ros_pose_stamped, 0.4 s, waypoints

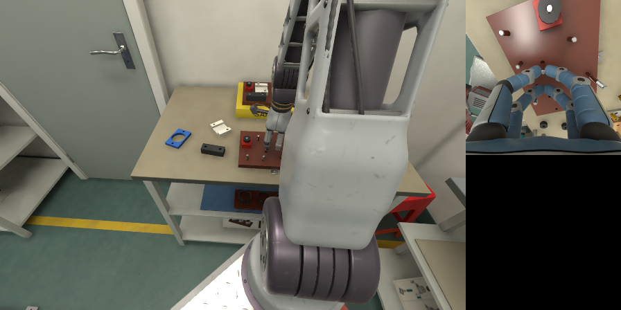R 581 -272 63, 1 -1 -100, 54 -84 1, 3, tips 18 -9 146, 18 10 147, -18 7 146, -18 -5 146. Base. Camera 287 141 543, 52 -42 -74, -63 -78 0
pose: {position: {x: 0.5807, y: -0.2720, z: 0.0630}, orientation: {x: 0.960, y: 0.279, z: 0.002, w: 0.003}}
gripper: {position: 0.0031}
thumb: {thumb_x: 0.0184, thumb_y: -0.0094, thumb_z: 0.1464}
index: {index_x: 0.0184, index_y: 0.0097, index_z: 0.1469}
middle: {middle_x: -0.0184, middle_y: 0.0067, middle_z: 0.1458}
ring: {ring_x: -0.0184, ring_y: -0.0050, ring_z: 0.1458}
base: {forward: 0.0000, left: 0.0000, turn_left: 0.000}

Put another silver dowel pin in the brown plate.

pose: {position: {x: 0.5810, y: -0.2723, z: 0.0601}, orientation: {x: 0.960, y: 0.279, z: 0.003, w: 0.004}}
gripper: {position: 0.0000}
thumb: {thumb_x: 0.0184, thumb_y: -0.0022, thumb_z: 0.1438}
index: {index_x: 0.0184, index_y: -0.0016, index_z: 0.1421}
middle: {middle_x: -0.0184, middle_y: -0.0015, middle_z: 0.1420}
ring: {ring_x: -0.0184, ring_y: 0.0030, ring_z: 0.1419}
base: {forward: 0.0001, left: 0.0001, turn_left: 0.000}
